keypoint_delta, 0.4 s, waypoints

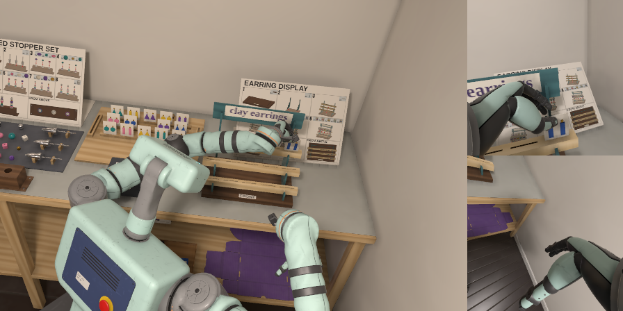R 257 894 614, -25 96 -9, 91 26 32, 81, tips 13 -10 103, 18 89 104, 3 90 105. L 298 876 1137, 65 70 30, 13 28 -95, 14, tips 13 -26 104, 17 -53 105, 3 -53 105. Base. Camera 1089, 7 65 76, 99 -11 0

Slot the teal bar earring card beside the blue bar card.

R500500500500500500500500500 L498471509497506474505504483t500500500m500499500 B500500500
